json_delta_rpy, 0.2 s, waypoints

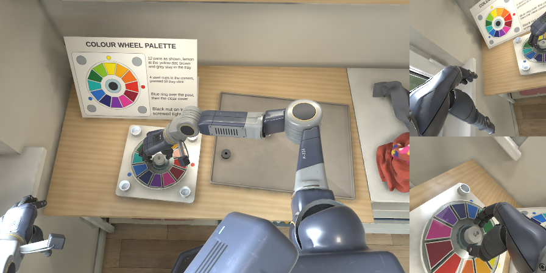R 492 58 815, -1 2 -100, 23 97 1, 44, tips 15 17 124, 23 75 125, 7 76 125, -10 41 58, -21 40 53. L 316 354 1051, 0 0 -100, -100 0 0, 96, tips 15 12 123, 21 -106 124, 4 -106 125, -13 -107 122, -28 -104 102. Base. Camera 70 39 1847, 39 -13 -91, -33 -95 0

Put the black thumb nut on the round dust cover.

{"right": {"position": {"x": -0.6, "y": -0.7, "z": 22.3}, "grip": 0.47, "thumb": {"thumb_x": 0.1, "thumb_y": 0.0, "thumb_z": 0.0}, "index": {"index_x": -0.1, "index_y": 1.4, "index_z": -0.1}, "middle": {"middle_x": 0.0, "middle_y": 1.9, "middle_z": -0.1}, "ring": {"ring_x": 0.0, "ring_y": 0.0, "ring_z": 4.0}, "little": {"little_x": -0.4, "little_y": -0.6, "little_z": 4.6}}, "left": {"position": {"x": 0.0, "y": 0.0, "z": 0.1}, "rotation": {"roll": 0.1, "pitch": -0.1, "yaw": 0.0}}}
